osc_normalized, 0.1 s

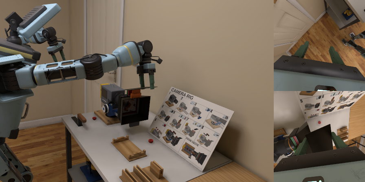R 637 -415 1149, 0 -27 -96, -1 -96 27, 77. L 387 332 1170, 33 -1 -94, -78 -57 -27, 70. Base. Camera -50 -1344 1474, 53 79 -29, 84 -54 6

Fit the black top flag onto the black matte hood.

[0.000, 0.000, -0.004, 0.000, 0.000, 0.000, -0.21, 0.000, 0.000, 0.000, 0.000, 0.000, 0.000, -0.27, 0.000, 0.000, 0.000]
